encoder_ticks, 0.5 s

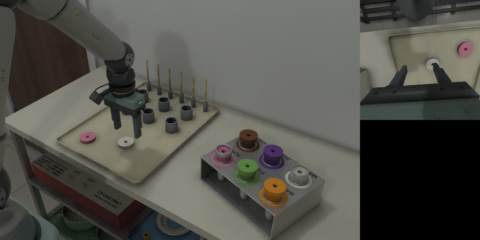R joints 0 17 1 121 0 42 1, 457 6 101, 0 0 -100, 0 100 0, 66. Torso joints 507. Base. Camera -154 -628 735, 66 49 -57, 58 -81 -2
2043,2247,2055,3423,2043,2524,2063,66,507,0,0,2048

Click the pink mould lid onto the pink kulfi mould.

1884,2295,2088,3425,2026,2474,2266,66,507,0,0,2048
